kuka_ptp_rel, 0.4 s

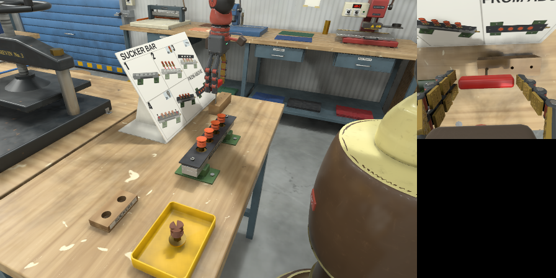R joints 34 22 29 82 1 47 -26, 547 -348 116, 1 0 -100, -16 -99 0, 104. Torso joints 256. Camera 368 554 445, 19 -83 -53, -97 -24 2

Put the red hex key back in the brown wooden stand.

PTP_REL {A1 0.10, A2 -3.36, A3 -2.14, A4 0.53, A5 -0.02, A6 4.94, A7 -0.05}
GRIP(131.5)
